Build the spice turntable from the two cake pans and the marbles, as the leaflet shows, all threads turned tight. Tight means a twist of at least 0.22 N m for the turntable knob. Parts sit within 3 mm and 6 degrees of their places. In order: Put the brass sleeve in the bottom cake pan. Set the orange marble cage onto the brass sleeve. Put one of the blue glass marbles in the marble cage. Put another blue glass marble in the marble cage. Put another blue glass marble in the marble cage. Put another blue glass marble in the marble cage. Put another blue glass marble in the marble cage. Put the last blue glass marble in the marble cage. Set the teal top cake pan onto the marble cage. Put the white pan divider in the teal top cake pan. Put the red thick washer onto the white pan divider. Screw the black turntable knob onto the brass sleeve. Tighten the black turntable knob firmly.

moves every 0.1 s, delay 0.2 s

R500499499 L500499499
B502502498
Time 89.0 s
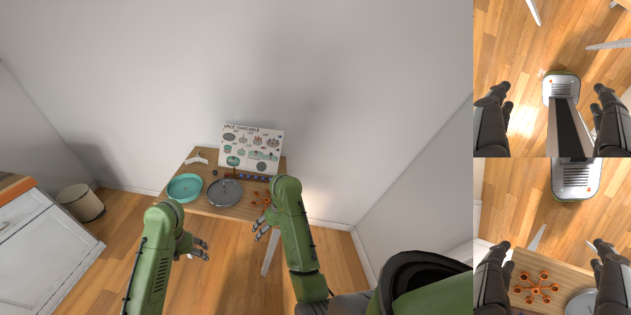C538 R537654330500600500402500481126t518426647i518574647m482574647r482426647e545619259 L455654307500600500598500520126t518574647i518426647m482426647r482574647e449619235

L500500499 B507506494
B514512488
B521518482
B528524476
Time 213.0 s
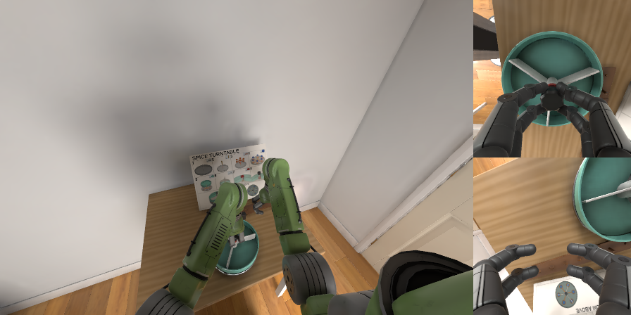C538 R536657355500600500400500498042t519471630i518529631m482529631r482471631e543616281 L497659327500600500474500596011t519513645i518486645m482487645r482513645e463613260

L499499499500553500500
L499499499500553499500
L499499499500553499500
L499499499500553500500
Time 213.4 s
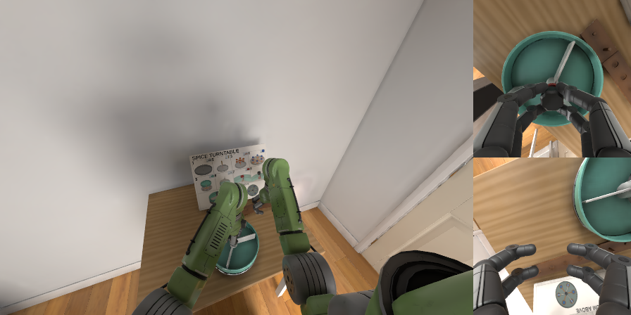C538 R536657355500600500400500498042t519471630i518529631m482529631r482471631e543616281 L497659327500600500548500588011t519513645i518486645m482487645r482513645e463609260

L500499499501553500500
L500499499500553500500
L499499499500553500500
L499499499500553500500
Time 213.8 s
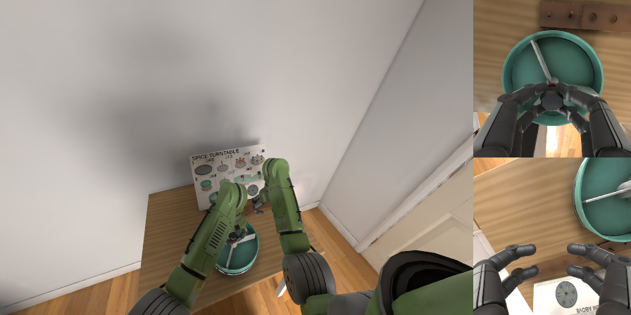C538 R536657355500600500400500497042t519471630i518529631m482529631r482471631e543616281 L497659327500600500596500529011t519513645i518486645m482487645r482513645e463607259

L500499499500553499500t499491496i501514494m501516493r501485494
L500499499500553500500t499496498i500507497m500507497r500493497
L500499499500552500500t500501500i500500501m500500501r500501500
L500499499500537500500t500501500i500499500m500499500
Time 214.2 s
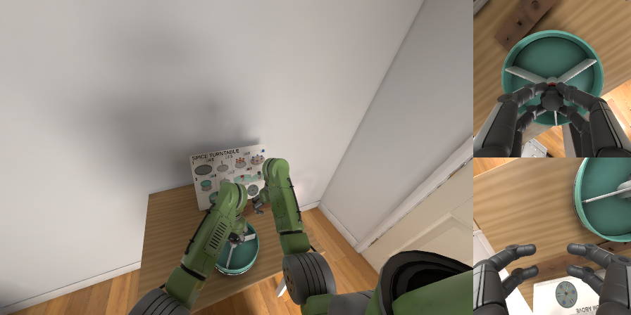C538 R536657355500600500400500497042t519471630i518529631m482529631r482471631e543616281 L497659327500600500589500454011t519513645i518486645m482487645r482513645e463607259

L500499499500517500500t500501500i500499500m500499500r500501500
Lt500502500i500498500m500498500r500501500
Lt500504500i500496500m500496500r500503500
Lt499509500i500491500m500491500r500508500
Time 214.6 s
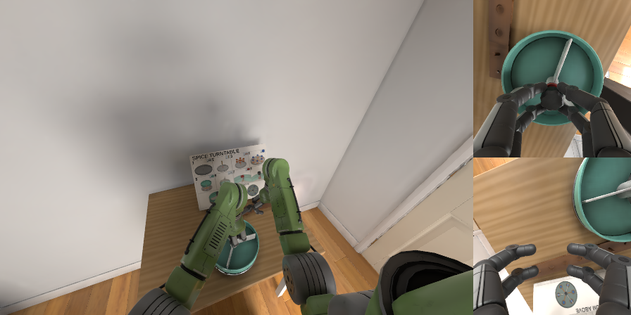C538 R536657355500600500400500497042t519471630i518529631m482529631r482471631e543616281 L497659327500600500554500416015t520515645i518484646m482485646r482516646e463607259

Lt499509501i500490500m500490500r500510500
Lt499505501i500495501r500507501
L499499499500490500500m500498501r500503501
L499499499500470500500r500500501
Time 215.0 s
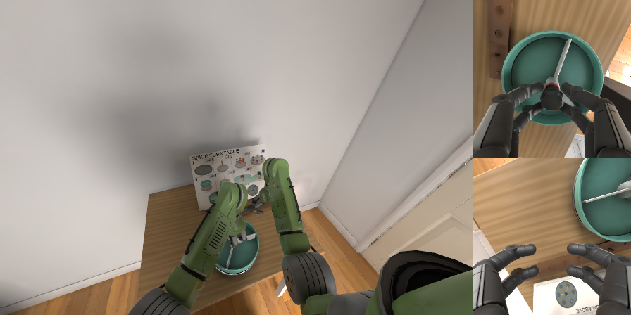C538 R536657355500600500400500498042t519471630i518529631m482529631r482471631e543616281 L497659327500600500554500416030t519523646i518477646m482478646r482522646e463607259

L499499499500453500500
L499500498500446500500
L500499499500445500500
L500499499500446500500
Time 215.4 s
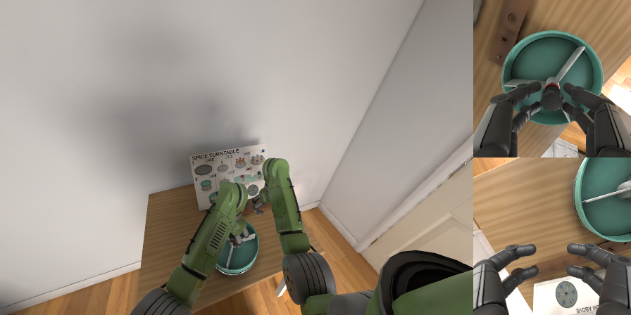C538 R536657355500600500400500498042t519471630i518529631m482529631r482471631e543616281 L497659327499600500581500442033t518524646i518475647m482475647r482525647e463609259

L499499499501446500500
L499500498501445500500
L500500499500445500500
L500499499500446500500
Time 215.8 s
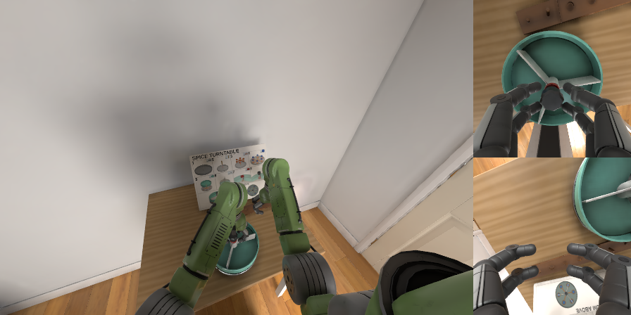C538 R536657355500600500400500497042t519471630i518529631m482529631r482471631e543616281 L497659327500600500599500517033t518524646i518475647m482476647r482525647e463613260

L499499499500446500500
L499500499500446500500e501506502
L500499499500446500500
L500499499500446500500e501501502
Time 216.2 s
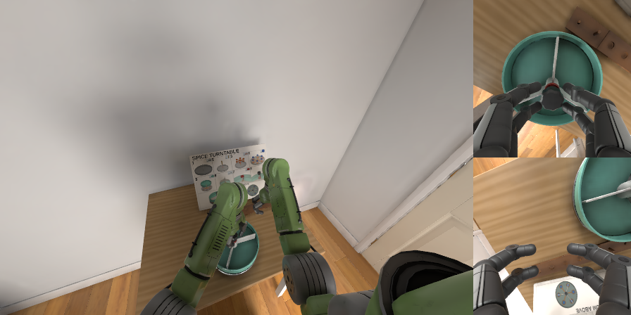C538 R536657355500600500400500498042t519471630i518529631m482529631r482471631e543616281 L497659327500600500557500582033t518524646i518475647m482476647r482525647e464618261

L500499499500446500500e500498501
L499500498500445500500e500498501
L499500498500445500500e500500501
L499499499500446500500e500500502
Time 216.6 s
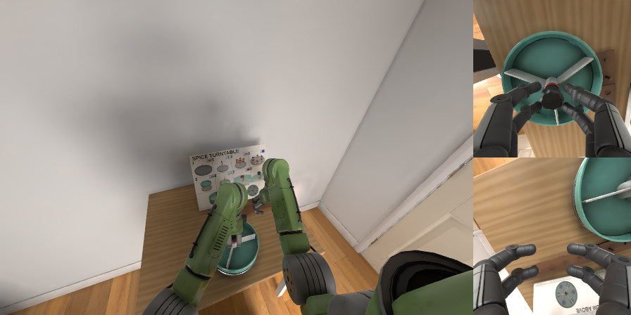C538 R536658355500600500400500497042t519471630i518529631m482529631r482471631e543616281 L497659327500600500481500598033t518524646i518475647m482476647r482525647e464619261

L499499499500446500500e500499502
L500499499500445500500e500499502
L500499499500445500500e500500502
L500499499500446500500e500501502
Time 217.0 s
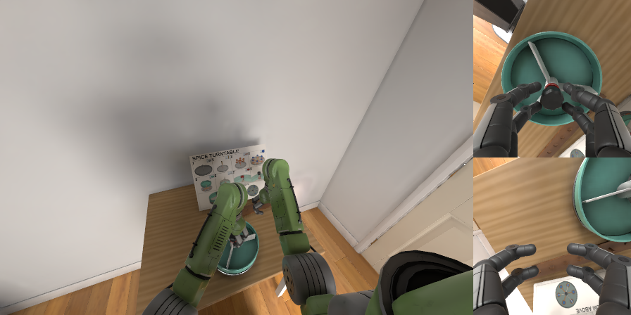C538 R536658355500600500400500497042t519471630i518529631m482529631r482471631e543616281 L497659327500600500417500556033t518524646i518475647m482476647r482525647e464619261

L499500499500446500500e500500501
L499500499500445500500e500499501
L499499498500445500500e500500501
L499499498500446500500e500501501
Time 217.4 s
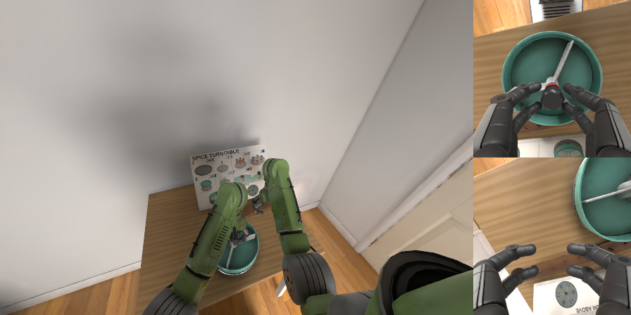C538 R536658355500600500400500497042t519471630i518529631m482529631r482471631e543616281 L497659327500600500402500480033t518524646i518475647m482476647r482525647e464619261

L500499499500446500500t500496500i500505500m500506500r500494500e500501501
L500499499501446500500t500490500e500500501
L499500499501455500500t500496501i500506500m500506500r500494500
L499499499500476500500t500495500i500506500m500506500r500494500
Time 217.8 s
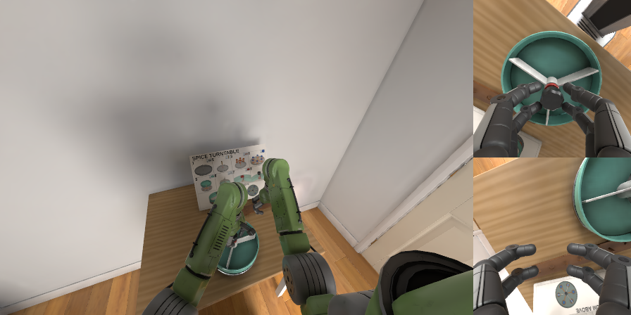C538 R536658355500600500400500498042t519471630i518529631m482529631r482471631e543616281 L497659327500600500446500416031t518523646i518476647m482477647r482524647e464619262

L499499499500493500500t500497500i500506500
Lt500493498i500508497m500508497r500492497
L500500499500510500500t500487495i500516493m500517492r500483492
L500500499500531500500t500485493i500519491m500521490r500480490
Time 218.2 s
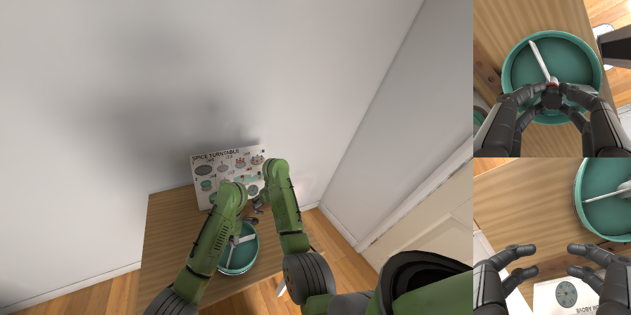C538 R536658355500600500400500498042t519471630i518529631m482529631r482471631e543616281 L497659327500600500484500401018t518517647i518483647m482483647r482517647e464620262

L500499499500547500500t500489495i500515493m500516493r500484493
L500498499500553500500t499489495m500516493
L500498499500554500500i500515494
L500498499500555499500
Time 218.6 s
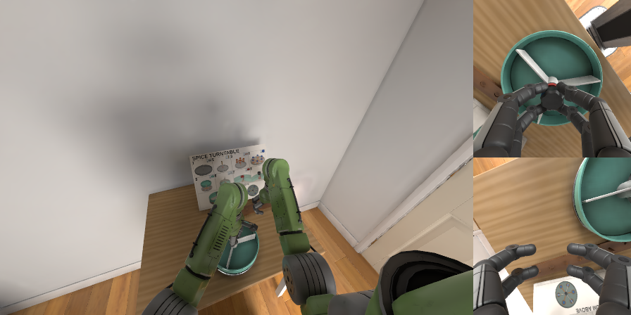C538 R536658355500600500400500497042t519471630i518529631m482529631r482471631e543616281 L497659327500600500440499420012t519513646i518486645m482487645r482514645e464617261

L500498499500555499500
L499498499501554500500
L500498499501554500500e500496499
L500498499500554500500
